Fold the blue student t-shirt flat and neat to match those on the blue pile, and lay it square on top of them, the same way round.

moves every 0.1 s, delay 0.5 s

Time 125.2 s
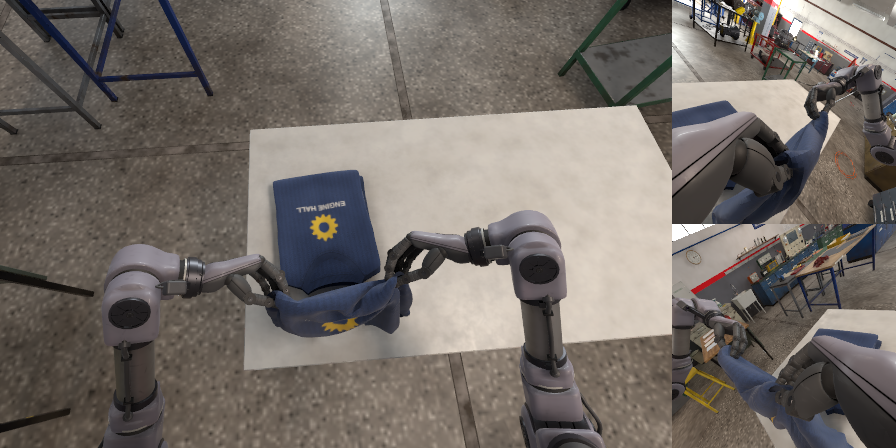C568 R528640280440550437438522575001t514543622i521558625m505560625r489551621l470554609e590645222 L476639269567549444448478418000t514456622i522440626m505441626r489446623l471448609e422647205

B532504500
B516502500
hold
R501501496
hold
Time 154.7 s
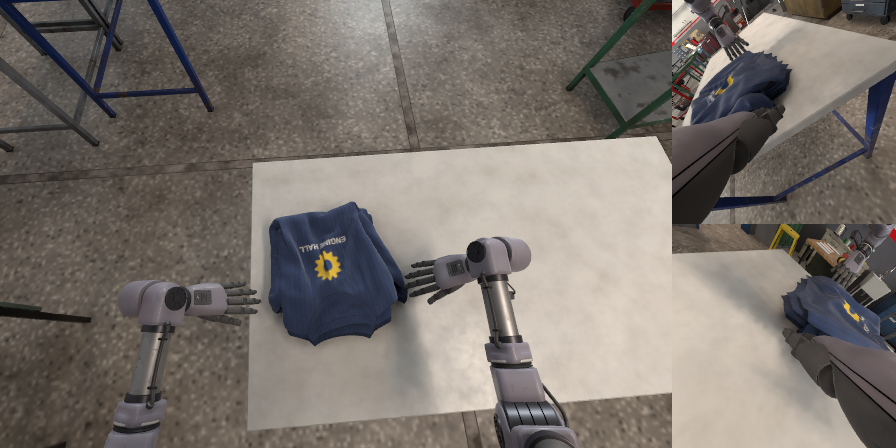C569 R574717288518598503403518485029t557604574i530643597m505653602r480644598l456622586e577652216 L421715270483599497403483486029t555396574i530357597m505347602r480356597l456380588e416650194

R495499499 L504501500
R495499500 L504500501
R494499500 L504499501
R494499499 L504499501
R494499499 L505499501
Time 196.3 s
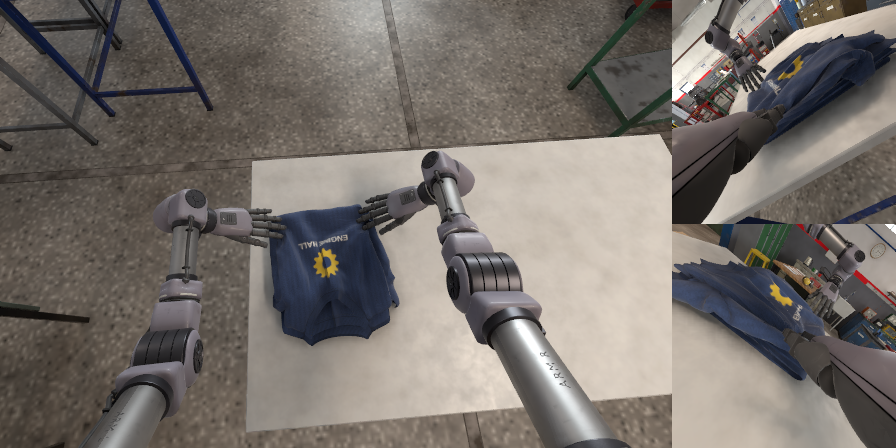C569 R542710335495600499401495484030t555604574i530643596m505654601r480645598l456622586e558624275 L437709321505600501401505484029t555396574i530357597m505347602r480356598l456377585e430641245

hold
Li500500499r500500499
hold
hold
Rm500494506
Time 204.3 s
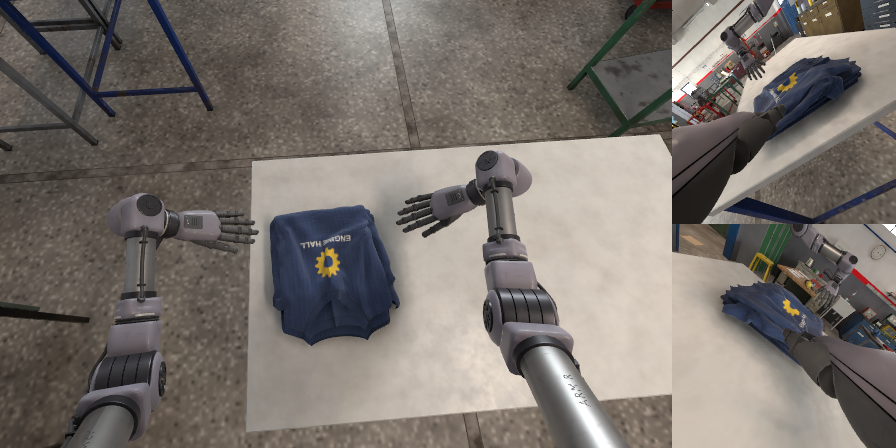C569 R568699328495600499402495484029t555604574i530643596m505653602r480645598l456622586e576634260 L423697311507600501402507484026t555396574i530359600m505350607r480356598l456377585e416642233

R502505484499500503500 L518498486501500495500
R503506484500500503500 L518498487501500495500
R503506483500500504500 L519499486501500494500
R502507483499500504500 L520499485500500494500
R502507482499500504500 L521500485500500495500
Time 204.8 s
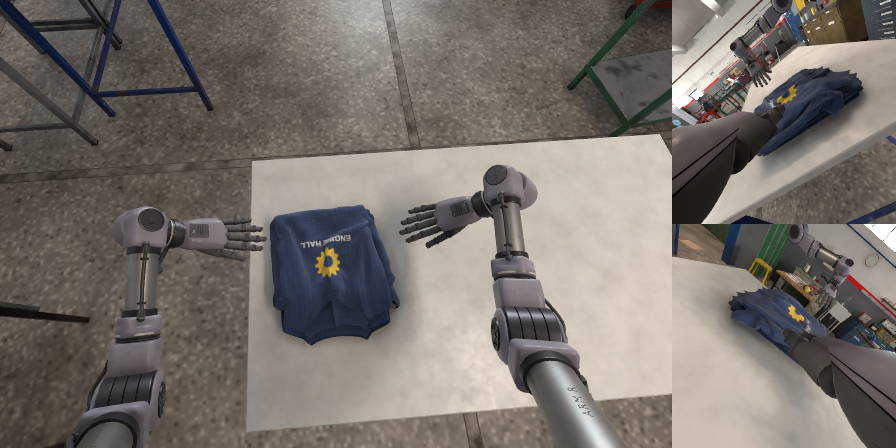C569 R569701321491600499402491484029t555604574i530643596m505653602r480645598l456622586e580638253 L431695306514599502402514484026t555396574i530359600m505350606r480356598l456377585e416645225

R502507482500500504500 L522501485501500495500
R503508482500500504500 L524502484501500494500
R502508482499500504500 L525503483501500494500
R501508481499500503500 L525504484501500494500
R500509480499500503500 L525506484501500495500
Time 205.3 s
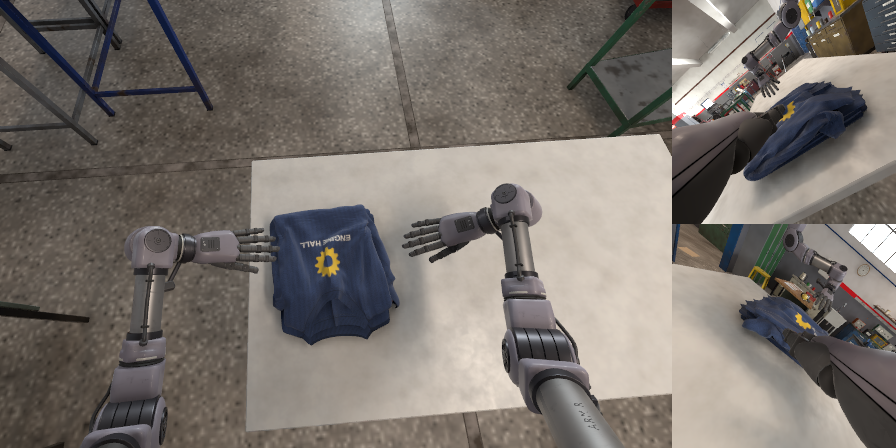C569 R570704311483599497403483484029t555604574i530643596m505653602r480645598l456622586e585641244 L443694298524597504404524484026t555396574i530359600m505350606r480356598l456377585e419648216

R498510481499500504500 L523506485501500495500
R498509482500500504500 L521507487500500495500
R496508484500500504500 L518507489500500495500
R495508485499500503500 L515508490501500496500
R495508487499500503500 L512508493501500496500
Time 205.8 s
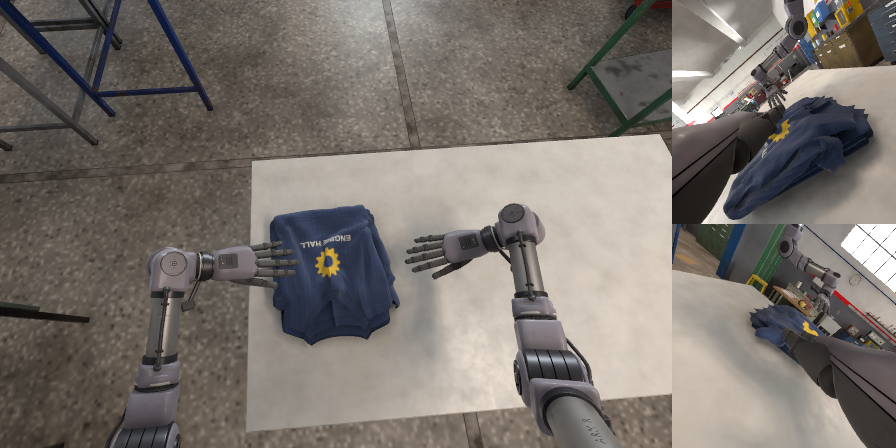C569 R571709300477597496404476484029t555604574i530643596m505653602r480645598l456622586e589643236 L457696289534594506407534485026t555396574i530359600m505350606r480356598l456377585e426651206

R495507491500500503500 L509509495500500497500
R494506494500500503500 L507510496500500498500
R492505496 L505513497
R491505497 L504515498
R491504497 L503514499
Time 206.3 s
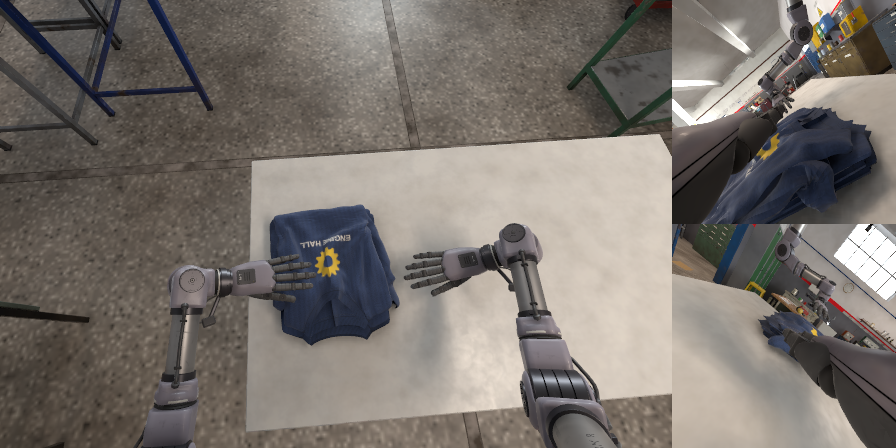C569 R569713292470595495406470484029t555604574i530643596m505653602r480645598l456622586e590644229 L466700283542591507411542485026t555396574i530359600m505350606r480356598l456377585e432652201

R493502499 L502510499
hold
R500500500
hold
hold
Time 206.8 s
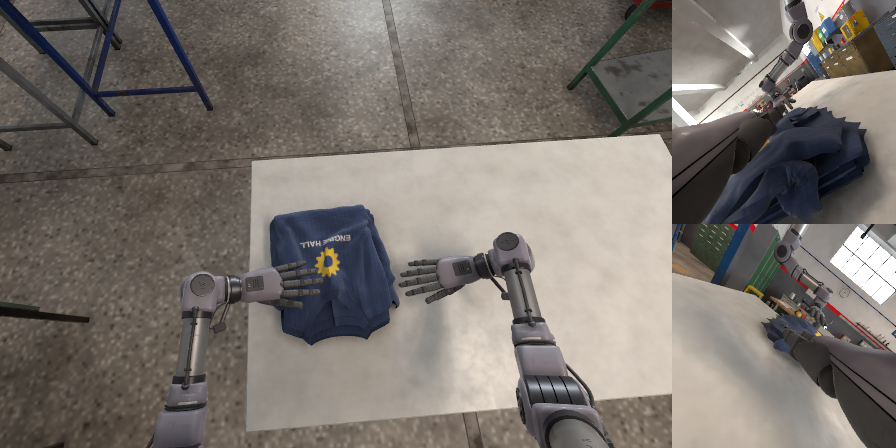C569 R565716289468595495407468484029t555604574i530643596m505653602r480645598l456622586e587645228 L469706281543590507411544485026t555396574i530359600m505350606r480356598l456377585e435652201

L500501500
L500503500
L500504501
L500505500
L500505500
L500504500
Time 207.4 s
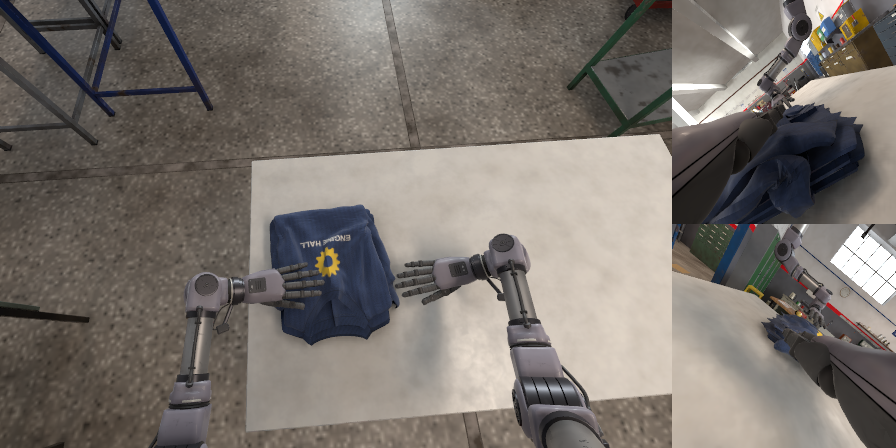C569 R564717289468595495407468484029t555604574i530643596m505653602r480645598l456622586e587646228 L470708281543590507411544485026t555396574i530359600m505350606r480356598l456377585e436652201

L500504500
L500504500
L500504500
L500504500
L500504500
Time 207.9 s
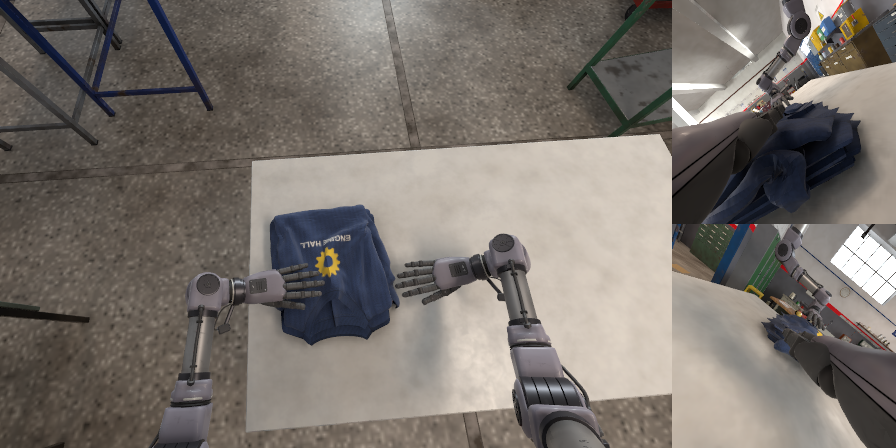C569 R564717289468595495407468484029t555604574i530643596m505653602r480645598l456622586e587646227 L470710281543590507411544485026t555396574i530359600m505350606r480356598l456377585e436652202

L499504500
L499504500
L500504500
L500505500
L500505500
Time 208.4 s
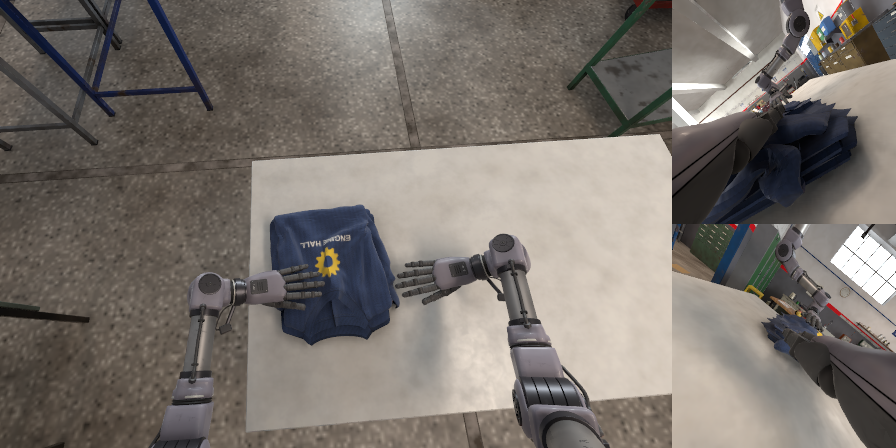C569 R564717289468595495407468484029t555604574i530643596m505653602r480644598l456622586e587646228 L470713281543590507411544485026t555396574i530359600m505350606r480356598l456377585e436652203

L500504500m500501500
L500504500m500497496
L500505500m500496494
L500505500m500494492
L500503500m500495493
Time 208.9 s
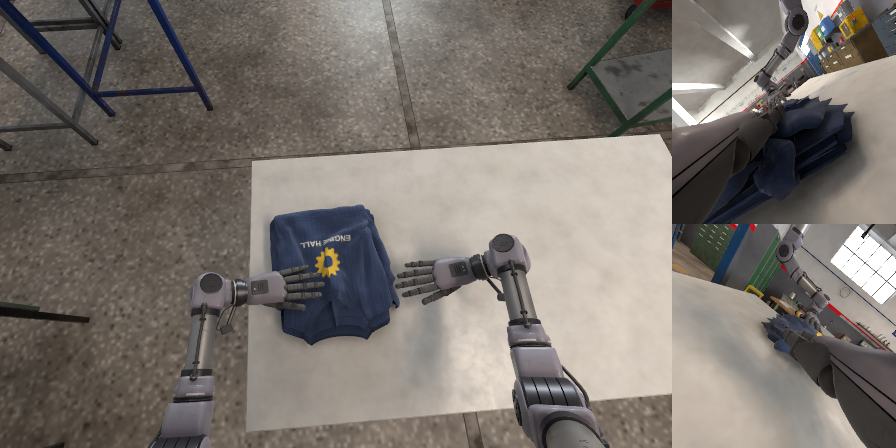C569 R564717289468595495407468484029t555604574i530643596m505653602r480645598l456622586e587646228 L469715281543590507411544485026t555396574i530359600m505350606r480356598l456377585e436652204

Li500497496m500499497
Li500497495m500499496
Li500496495m500498495
Li501496494m500497493
Li500497495m500499498
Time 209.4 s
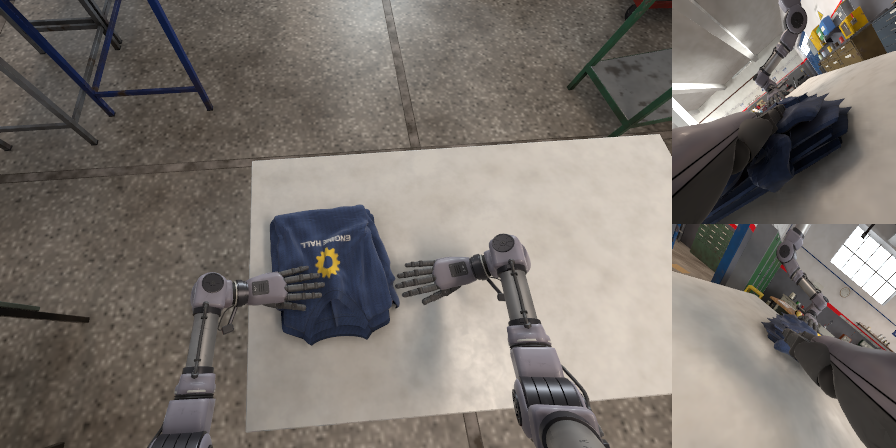C569 R564717289468595495407468484029t555604574i530643596m505653602r480645598l456622586e587646228 L469717281544590507412544485027t555396574i530359600m505348604r480356598l456377585e436652205

Li500497494m500500502
Li500497493m500500502
R499500500 L500501500i501496492m500501503
R498501499 Li500498497
R496502499 L500502500i500502503
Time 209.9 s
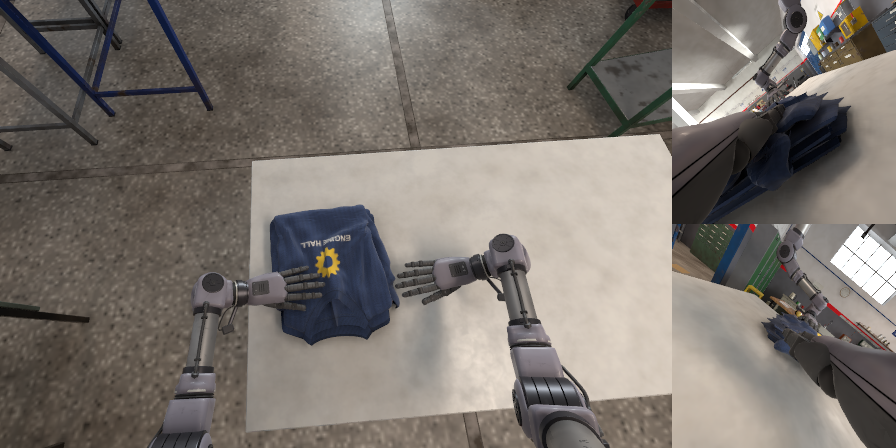C569 R564717289468595495407468484029t555604574i530643596m505653602r480645598l456622586e587646228 L469717281543590507411544485030t555396574i530356597m505345598r480355598l456377585e436652205

R496502499 Li499504507m500501501
R495501499 L500502500
R495501499499500500500
R495501499 L500502500m500501501
R494501500 Li500501501
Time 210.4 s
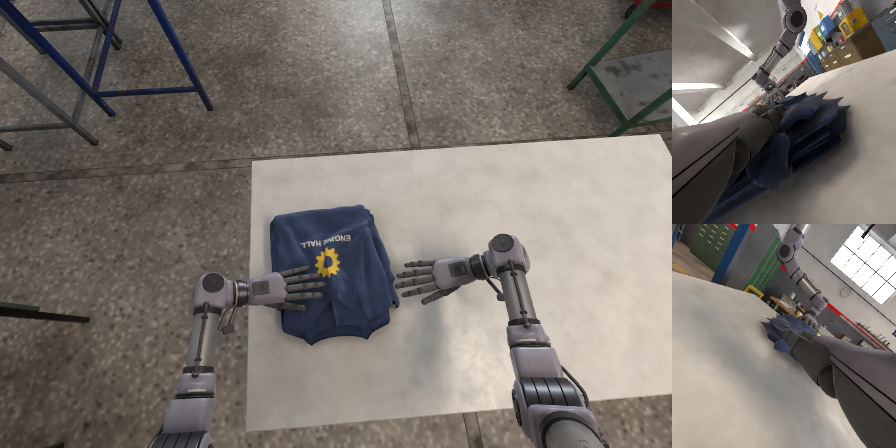C569 R563717289468595495407468484029t555604574i530643596m505653602r480644598l456622586e586646227 L469718281543590507411544485032t555396574i531352590m505346601r480355598l456377585e436652205

R494501499 L500502500t501500500l500499498
R494500499 L500502500i500501501
R495499499 L500502500i500501501
R495499500 Lt502501500i500502501l500499498
R494500500 L500502500t501501500m500502501l500499498
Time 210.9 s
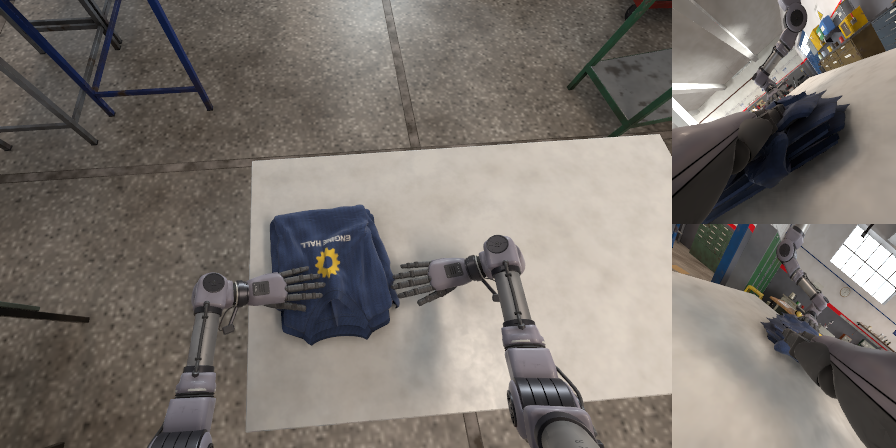C569 R560717289468595494407467484029t555604574i530643596m505653602r480645598l456622586e584647227 L469718281544590507412544485029t555396574i530356596m505346601r480355597l456377585e436652206

R494499500 Lt500501500l500499497
R495498499 Lt499500500m500501501l500499496
R495497499 Li500501501m500501502l499497494
R495497499 Lt499499500i500501502l499496493
R496496499 Ll500500501
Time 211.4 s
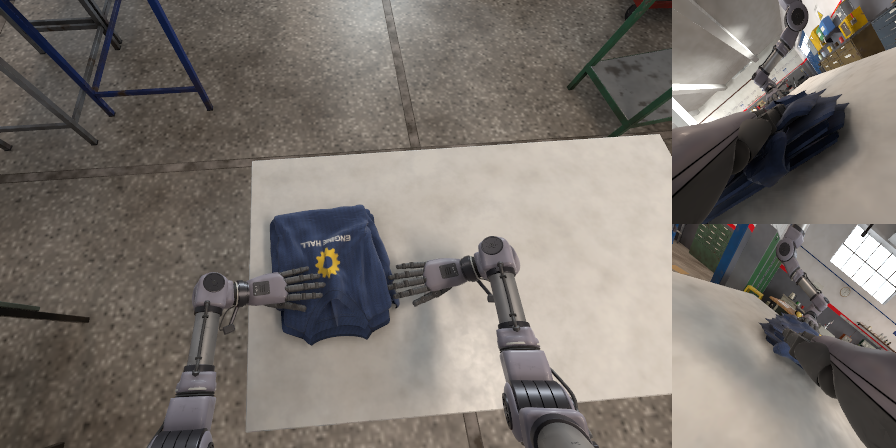C569 R557717288468595494407467485029t555604574i530643596m505653602r480645598l456622586e583648226 L470719281544590507412544485029t557396574i530357597m505346601r480355597l456378586e436652206

R497496499 Ll501503505
R497496500 Li500500501l501502504
R497495500 Ll500501502
R497495500
R496496499 Li500501500l500501501
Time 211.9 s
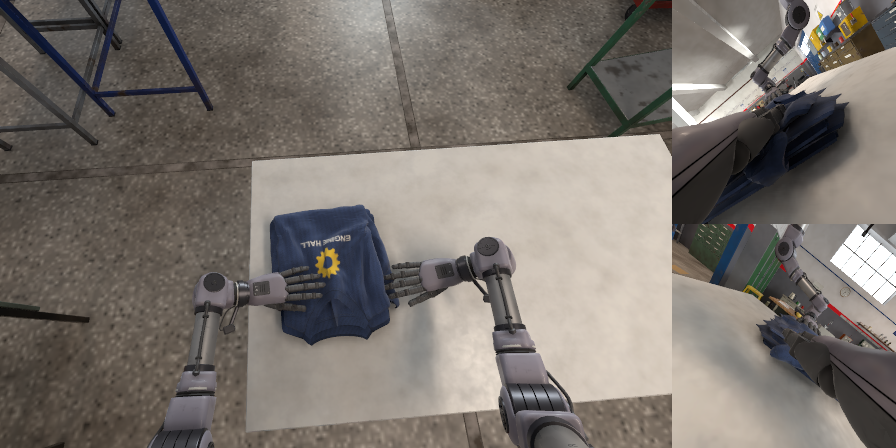C569 R554716288468595494407467485029t555604574i530643596m505653602r480644598l456622586e582648224 L469719281544590507412544485029t556396574i530358597m505347602r480355597l455375580e437652206

R496497500 Li500499499
R496497500 Li500500499
R496498500 Li500501500
R496498499
Li500501501
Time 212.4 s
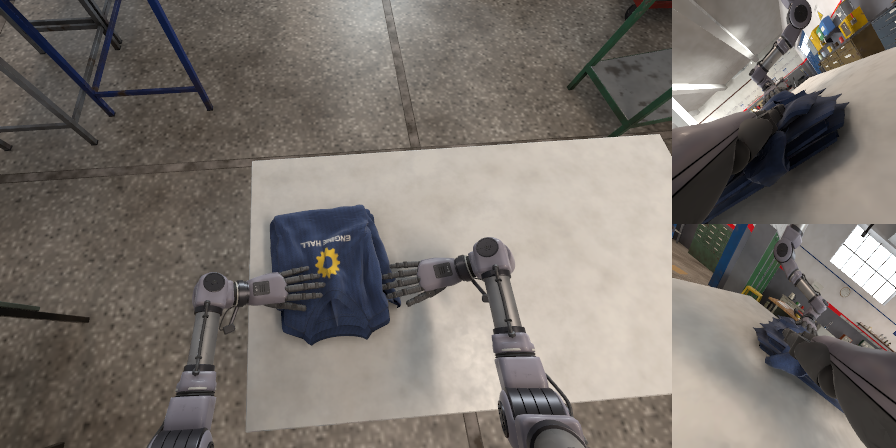C569 R553714287468595494407468484029t555604574i530643596m505653602r480644598l456622586e581649223 L470719281544590507412544485029t555396574i530357597m505347602r480355597l456377585e437652206

hold
hold
hold
Lt500500501
Lr500501501
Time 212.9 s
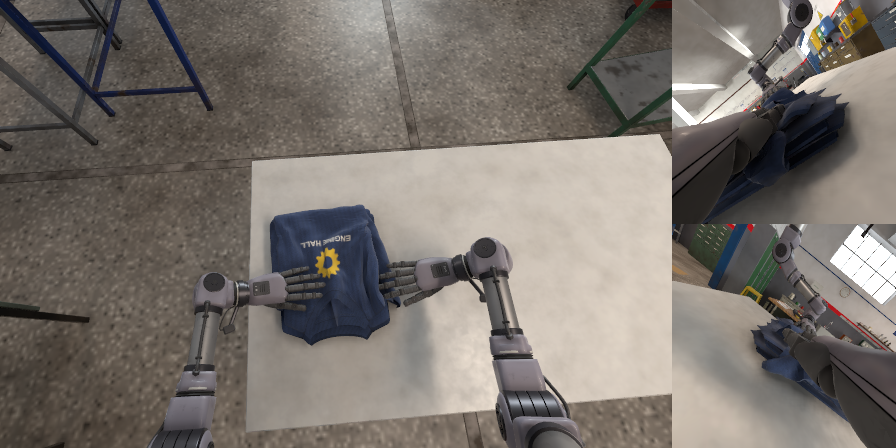C569 R551712287468595494407467484029t555604574i530643596m505653602r480644598l456622586e580649222 L469719281544590507412544485029t555396574i530357597m505347602r480355597l456378585e437652206

Li500500501
hold
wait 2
Li500500499
Lt500500499i500501500
hold
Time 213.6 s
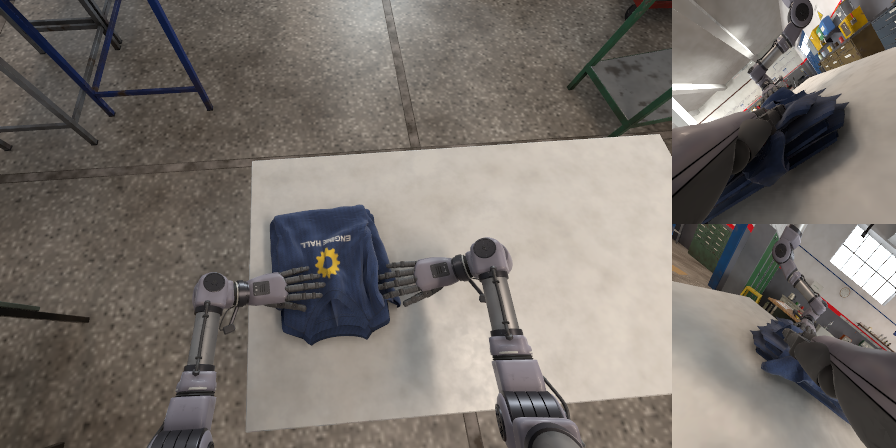C569 R551712287468595494407467484029t555604574i530643596m505653602r480644598l456622586e580649222 L470719281544590507412544485029t555396575i530356597m505347602r480356598l456378585e437652206

hold
hold
hold
Li500500501
Lm500501501
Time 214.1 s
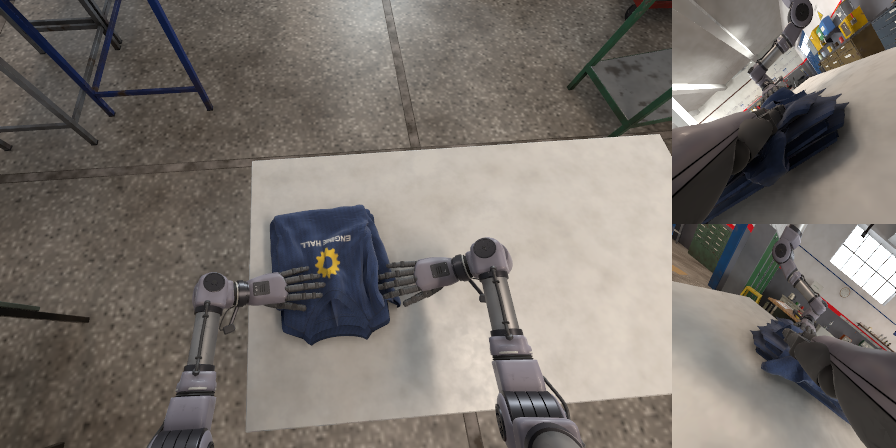C569 R551712287468595494407467484029t555604574i530643596m505653602r480644598l456622586e580649222 L470719281544590507412544485029t555396574i530357597m505347602r480356598l456378585e437652206

hold
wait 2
Li500501501r500499500
hold
hold
Lt499500500r500501501
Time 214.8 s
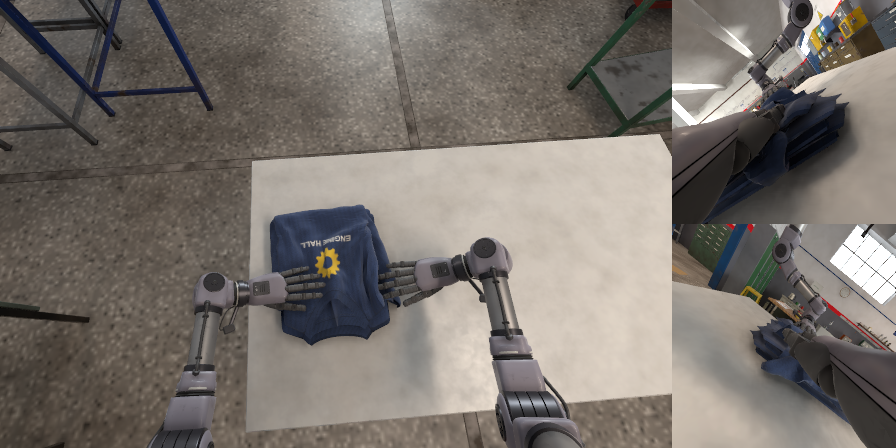C569 R551712287468595494407467484029t555604574i530643596m505653602r480644598l456622586e580649222 L470719281544590507412544485029t555396574i530356597m505347602r480356598l456378585e437652206

Lt498499500r500501500
Lt497499500
Lt496499500r500501500
Lt497499500
hold
Lt498499500r500500501
R500501500 Lt499500500i500501500m500501502
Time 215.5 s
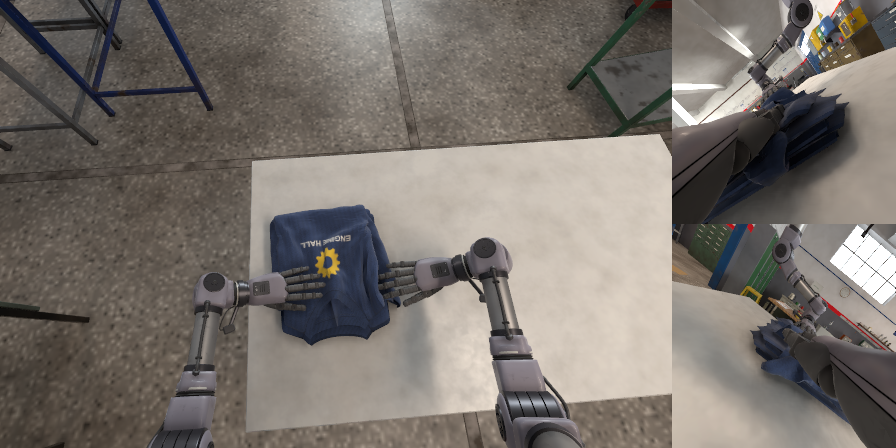C569 R551712287468595494407467484029t555604574i530643596m505653602r480644598l456622586e580649222 L470719281544590507412544485029t554396574i530357597m505347602r480355597l456378585e437652206

R500503500
R501505501 Lt500501501
R501506501 Lt499500501
R501506500 Lm500501501
R501506500
R501505501 Lt500500499i500500501
Lt501500499r500501501
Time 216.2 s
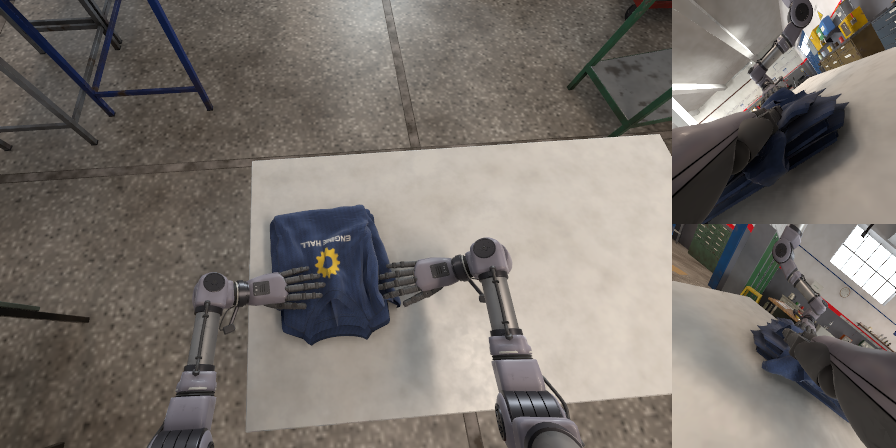C569 R551713287468595494407467484029t555604574i530643596m505653602r480644598l456622586e580649223 L469719281544590507412544485028t551395574i530357597m505346602r480355597l456378585e437652206

Lt500500499
Lt501500500
hold
hold
Lt499500500m500502501
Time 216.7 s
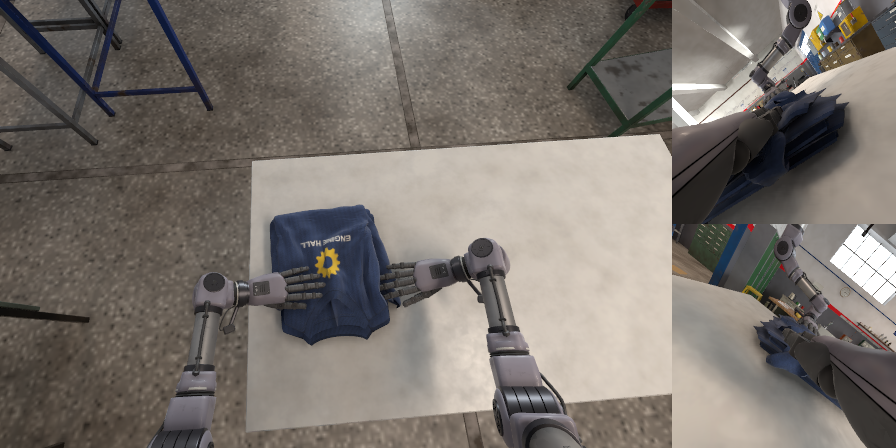C569 R551716288468595494407467484030t555604574i530643596m505653602r480644598l456622586e579649224 L470719282544590507412544485028t551395574i530357597m505346602r480355597l456378585e437652206

R500501500
R500502500
R500503500 Lt499499500
R500503500 Lt498499500r500500499
R500503500 Lt499499500
R500503500 Lt501501500
R501503500 Lt501501500m500501502r500500501
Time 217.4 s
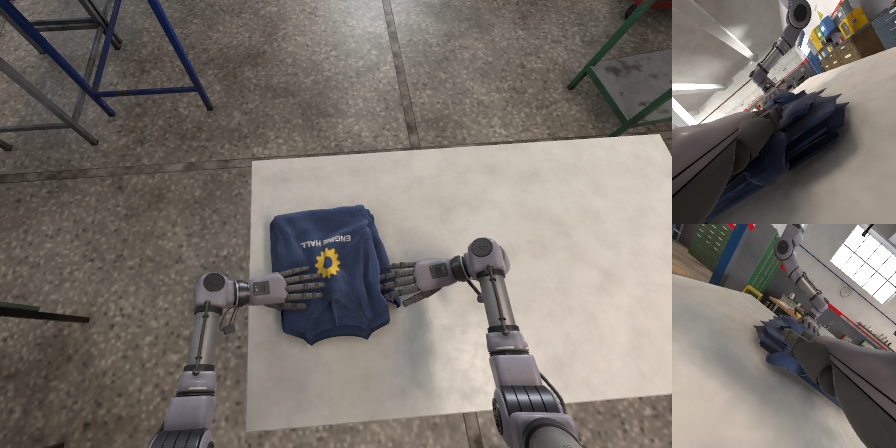C569 R551716288468595494407467484030t555604574i530643596m505653602r480645598l456622586e579649224 L470719281544590507412544485028t551395574i530357597m505347602r480356598l456378585e437652206

R501503500
R500503500 Lt499500500m500501502
R500504500r500499501 Lt498499500
Rm500498502
R500499500m500497503 L500500500500500500500
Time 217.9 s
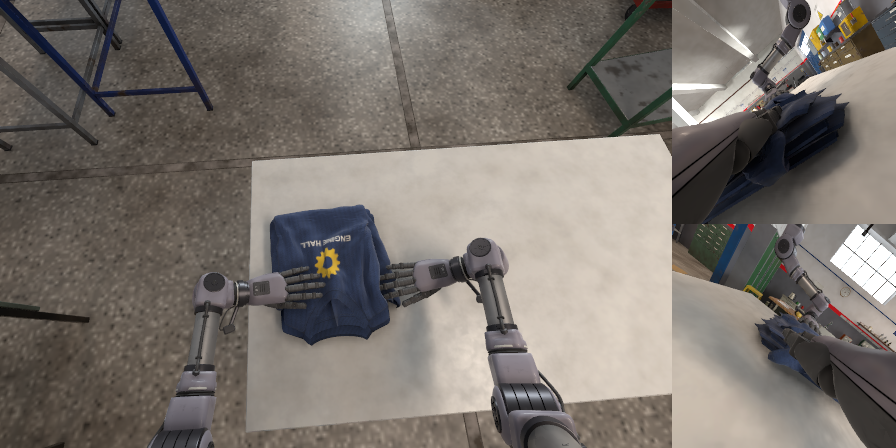C569 R551718288468594494407467484030t555604574i530643596m505654601r480645597l456622586e579649225 L470719281544590507412544485028t551395574i530357597m505347601r480355597l456378585e437652206

R500499500500500499500i500500501r500497503 Lt500500501
R500500500m500497503 Lt501500500
Lt501501500
Rm500497503r500498502
Li499500500
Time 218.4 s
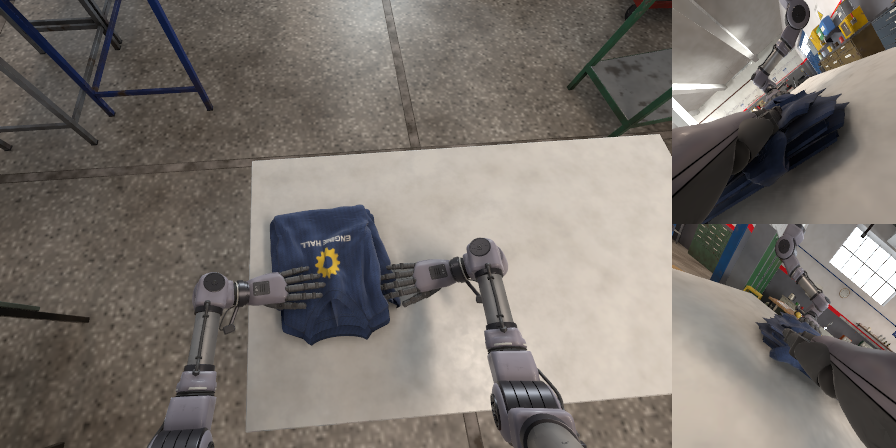C569 R551719288467594494407466484030t555604574i530643596m505655600r480646596l456622586e579649226 L470719281544590507412544485027t550395574i530357597m505347602r480355598l456378585e436652206

Lt501500500
R500501499
R498501499 Lt502500500m500501501
R496501499r500499502 Lt503500500r500501500
R495501499m500498503 Lt504501500
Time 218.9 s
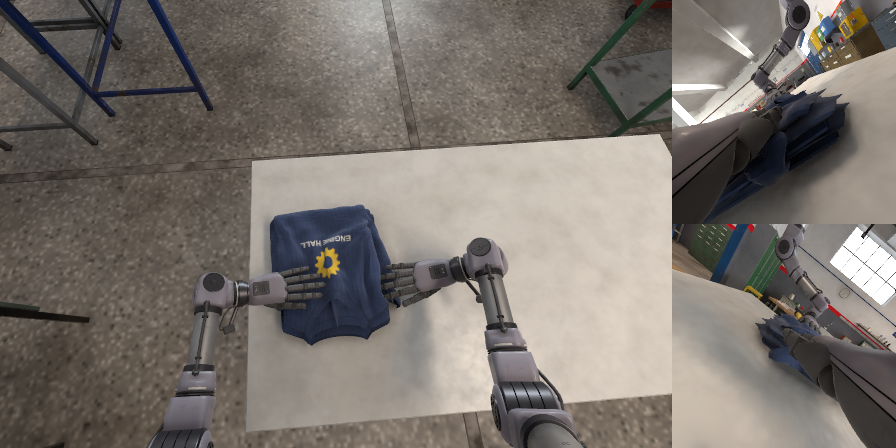C569 R551718288467594495407466484030t555604574i530643597m505653601r480645597l456622586e579649225 L470719282544589508412545485028t551395574i530357597m505347602r480355598l456378585e436652206

R495501499r500499502 Lt504501500
R495502499
R494502499 Lm499500500
R494501499 Lr500499500
R494501499 Lt501501500
R494502499
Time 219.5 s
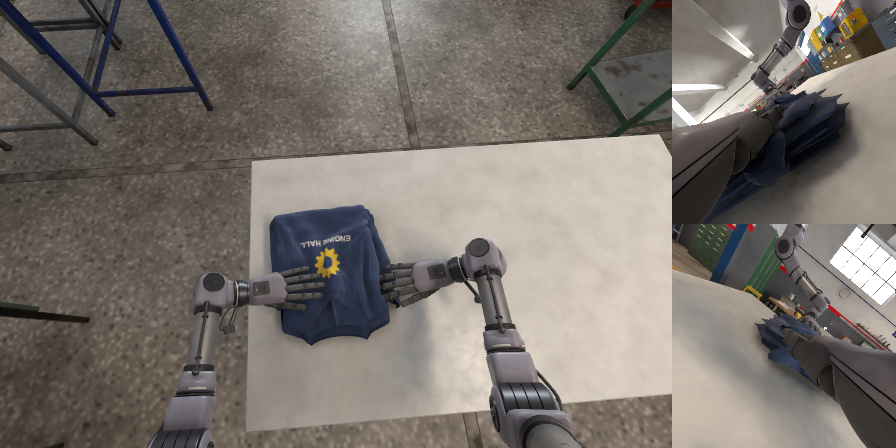C569 R550718288467594495407466484030t555604574i530643597m505653602r480645598l456622586e578649225 L470719282544589508412545485028t555396574i530357597m505347602r480356598l456378585e436652206

R494502499r500499500 Lt499500500
R495502499
R495502498
R494502498 Lr500501501
R494502498
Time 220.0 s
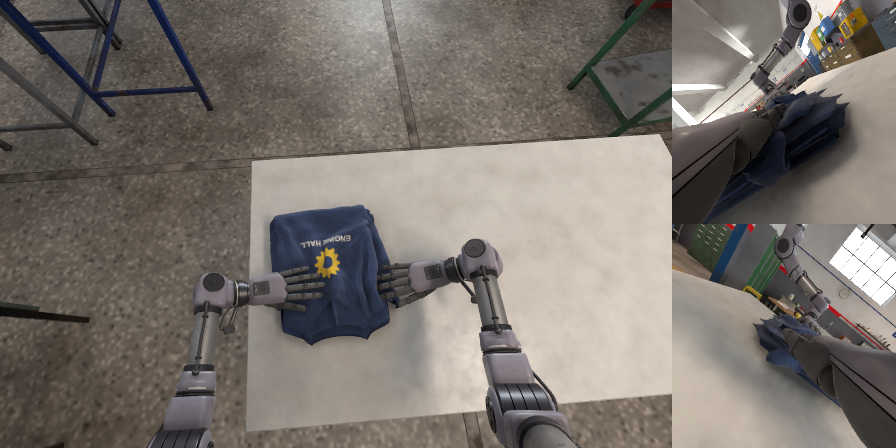C569 R548718288467594495407466484030t555604574i530643597m505653602r480644599l456622586e576650225 L470719282544589508412545485030t557397574i530357597m505347602r480355597l456378585e436652206

R494502499r500501500
R495502499
R496501499
hold
Rm500497503
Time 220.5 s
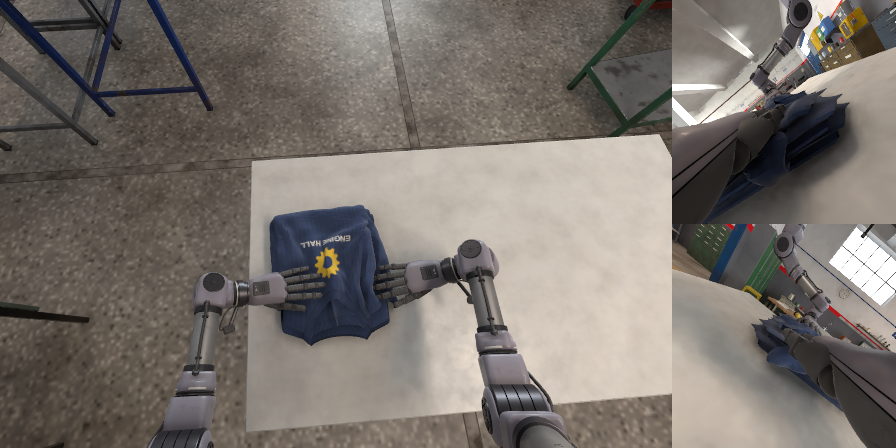C569 R545718287466594495407466484030t555604574i530643597m505654602r480644598l456622586e575650224 L470719282544589508412545485029t556397574i530357597m505347602r480355598l456378585e436652206

hold
hold
Rr500500499
hold
Rr500499499 Lr500500499
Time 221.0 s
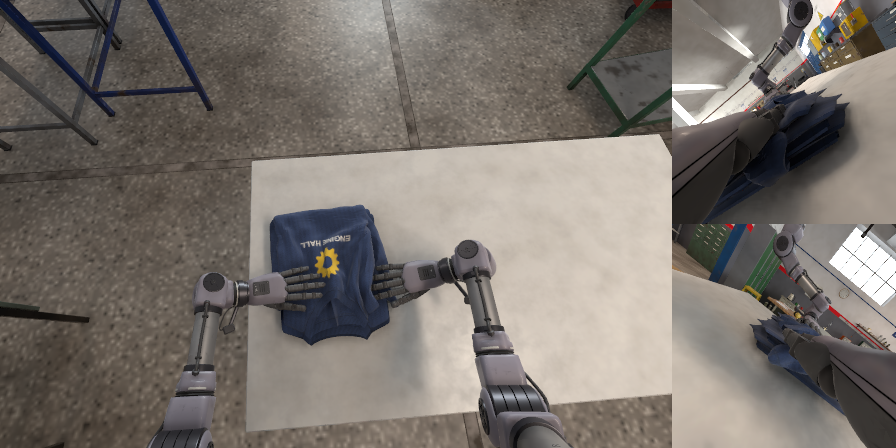C569 R544718287466594495407466484030t555604574i530643597m505653602r480645598l456622586e574650224 L470719282544589508412545485029t556397574i530357597m505347602r480355598l456378585e436652206

hold
Rr500500501
hold
Lr500500501
hold
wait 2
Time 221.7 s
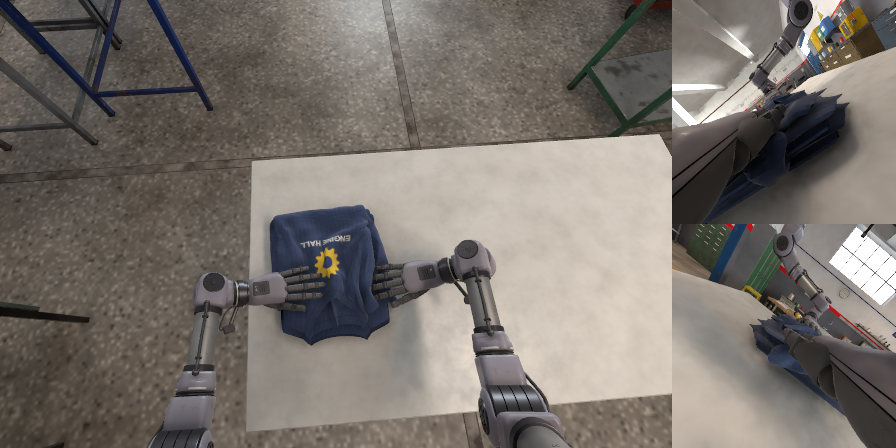C569 R544718287467594495407466484030t555604574i530643597m505653602r480644597l456622586e574650224 L470719282544589508412545485029t556397574i530357597m505347602r480355597l456378585e436652206

R498502499
R496502499
R495502498m500497504
R494502498
R494501499r500499500
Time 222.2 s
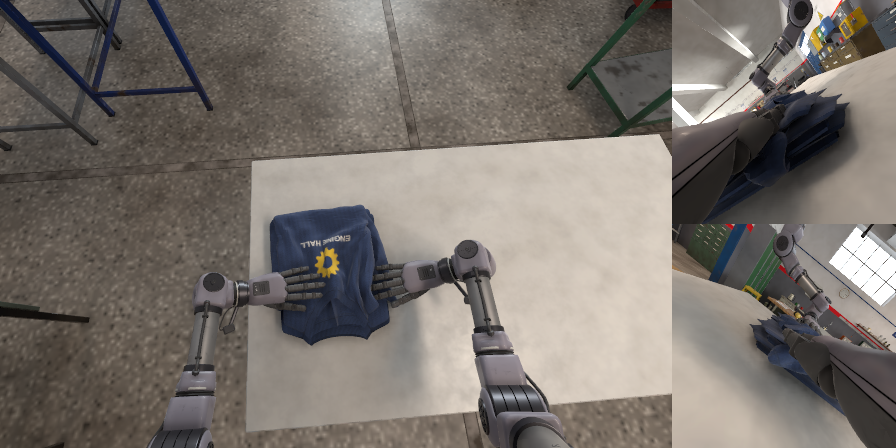C569 R544718287466594495407466484030t555604574i530643597m505653602r480645598l456622586e574650224 L470719282544589508412545485029t556397574i530357597m505347602r480355597l456378585e436652206

R494501499
R493502498r500500499
R493502498
R493502499 Lm500501501r500501500
R494502499m500496504
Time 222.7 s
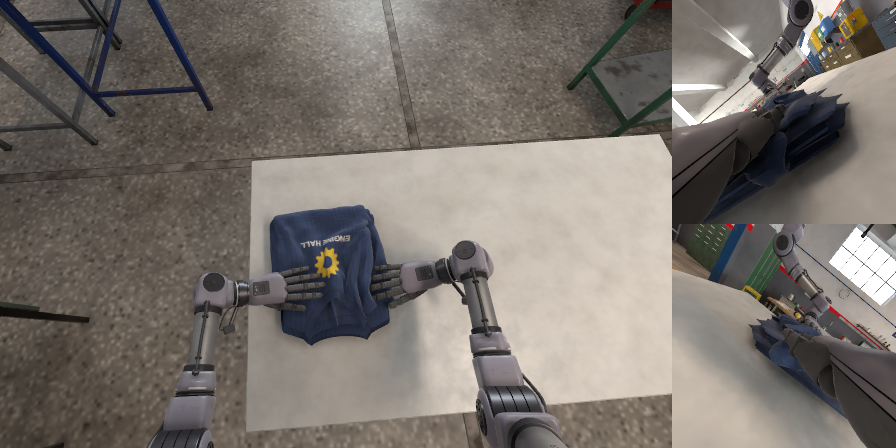C569 R542718287466594495407466484030t555604574i530643597m505654602r480644598l456622586e573650224 L470719282544589508412545485029t556397574i530357597m505347602r480355597l456378585e436652206

R494502499r500500501
R494502498 Li499501501
R493502498
R493502499
R493502499
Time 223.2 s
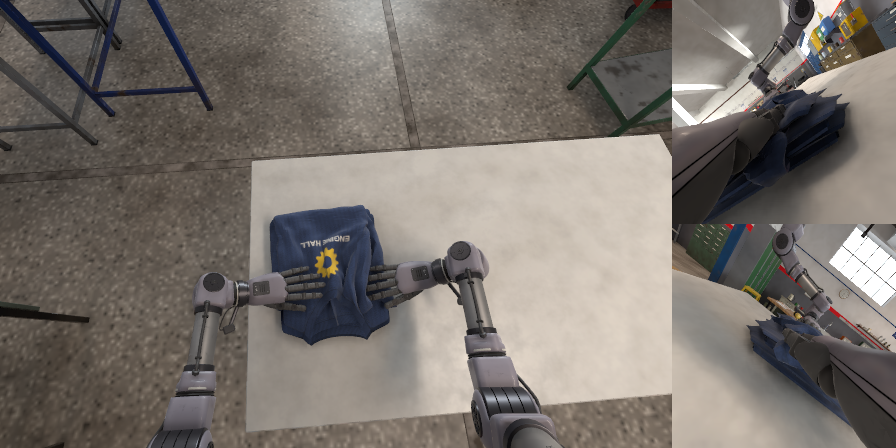C569 R539719287466594495407466484030t555604574i530643597m505654602r480645597l456622586e571651223 L470719282544589508412545485029t556397574i530357597m505347602r480356597l456378585e436652206

R494502499
R495502499
hold
R498502499
Li500499500
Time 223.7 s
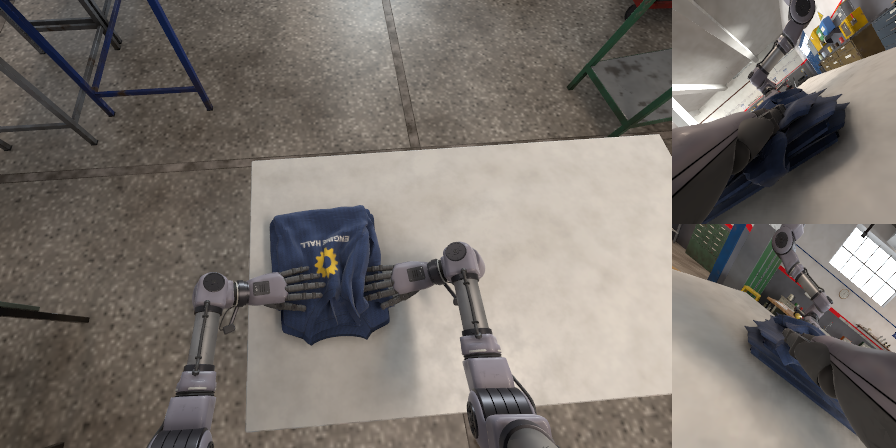C569 R536719286466594495407466484030t555604574i530643597m505654601r480645597l456622586e569651223 L470719282544589508412545485029t556397574i530357597m505347602r480356597l456378585e436652206

hold
hold
Li499500500
Rm500495505 Li499501500
Rr500499501
Lm499500500
